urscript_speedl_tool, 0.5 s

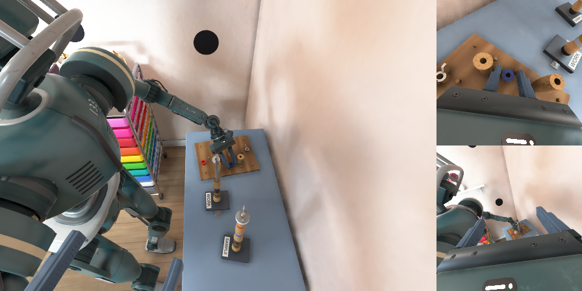R -103 268 63, 24 7 97, 97 0 -24, 110. L 62 877 612, 43 66 -62, -82 0 -57, 34. Camera 1626, 0 77 63, 100 0 0

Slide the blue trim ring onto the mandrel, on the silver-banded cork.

speedl(in_tool([0.000, 0.000, 0.000, 0.00, 0.00, 0.00]), a=5) # right
rq_move(0) # right
speedl(in_tool([-0.001, 0.000, 0.001, 0.00, 0.00, 0.00]), a=5) # left
rq_move(254) # left
